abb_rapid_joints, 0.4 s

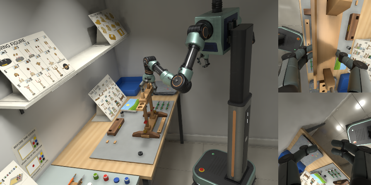R joints -29 46 132 28 -80 -132, 343 -346 237, 28 -6 -96, -91 31 -28, 31, tips 0 -25 130, 12 23 131, -12 24 131. L joints -6 42 122 36 -101 -137, 405 379 286, 16 10 -98, 91 38 18, 54, tips 0 35 145, 12 -35 146, -12 -35 147. Torso joints 931. Base. Camera -579 1493 992, 63 -65 -42, -76 -63 -15
T_ROB_R: MoveAbsJ [-28.7,45.7,131.7,28.2,-80.1,-132.3], vmax, fine, tool0;
T_ROB_R: g_MoveTo 31.5;
T_ROB_R: Set_thumb [0.0,-25.2,129.7];
T_ROB_R: Set_index [11.5,23.2,131.0];
T_ROB_R: Set_middle [-11.5,23.6,130.8];
T_ROB_L: MoveAbsJ [-6.1,42.0,122.5,35.5,-101.3,-137.3], vmax, fine, tool0;
T_ROB_L: g_MoveTo 53.6;
T_ROB_L: Set_thumb [0.0,35.3,144.9];
T_ROB_L: Set_index [11.5,-35.2,146.5];
T_ROB_L: Set_middle [-11.5,-35.4,146.9];
Set_torso [930.8];
Set_base [0.0,0.0,0.0];

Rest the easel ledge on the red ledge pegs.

T_ROB_R: MoveAbsJ [-28.7,45.8,131.7,28.2,-80.0,-132.3], vmax, fine, tool0;
T_ROB_R: g_MoveTo 31.7;
T_ROB_R: Set_thumb [0.0,-25.9,129.8];
T_ROB_R: Set_index [11.5,23.3,130.9];
T_ROB_R: Set_middle [-11.5,23.7,130.7];
T_ROB_L: MoveAbsJ [-8.7,35.2,117.0,27.8,-95.9,-143.1], vmax, fine, tool0;
T_ROB_L: g_MoveTo 38.6;
T_ROB_L: Set_thumb [0.0,11.3,138.3];
T_ROB_L: Set_index [11.5,-15.5,142.3];
T_ROB_L: Set_middle [-11.5,-14.4,140.9];
Set_base [-0.1,0.0,0.0];
